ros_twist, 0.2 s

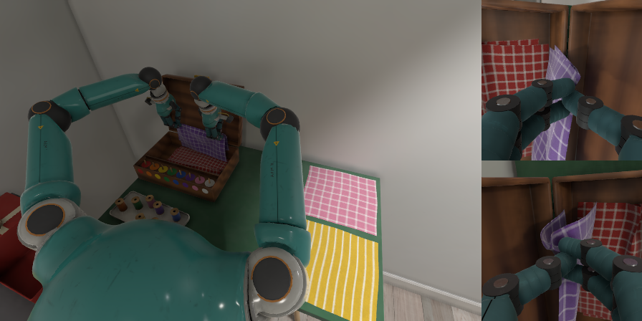R 629 54 926, 31 -4 -95, -94 14 -31, 0, tips 0 4 141, 12 5 146, -12 5 143. L 657 243 929, 31 -4 -95, 94 -14 32, 0, tips 0 9 143, 12 3 144, -12 1 145. Base. Camera -78 -223 1479, 71 19 -68, 24 -97 -3

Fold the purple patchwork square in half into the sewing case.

right_twist: {linear: {x: 0.024, y: -0.004, z: -0.011}, angular: {x: 0.00, y: -0.12, z: 0.00}}
right_gripper: {position: 0.000}
right_thumb: {thumb_x: 0.000, thumb_y: 0.000, thumb_z: 0.000}
right_index: {index_x: 0.000, index_y: 0.000, index_z: 0.000}
right_middle: {middle_x: 0.000, middle_y: 0.000, middle_z: 0.000}
left_twist: {linear: {x: 0.021, y: -0.005, z: -0.008}, angular: {x: -0.04, y: -0.10, z: 0.00}}
left_gripper: {position: 0.000}
left_thumb: {thumb_x: 0.000, thumb_y: 0.000, thumb_z: 0.000}
left_index: {index_x: 0.000, index_y: 0.000, index_z: 0.000}
left_middle: {middle_x: 0.000, middle_y: 0.000, middle_z: 0.000}
cmd_vel: {linear: {x: 0.000, y: 0.000}, angular: {z: 0.00}}
